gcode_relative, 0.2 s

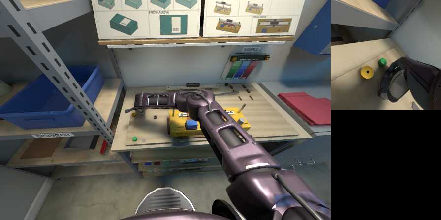R 586 113 16, 0 0 -100, 97 26 0, 6, tips 15 23 91, 16 47 92, 5 36 56, -8 34 51, -17 33 46. Base. Camera 129 -7 544, 66 -4 -75, -7 -100 0

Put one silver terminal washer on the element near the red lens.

G91 G1 X-0.5 Y-0.6 Z4.8 A0.0 B0.0 C0.0 S0.0
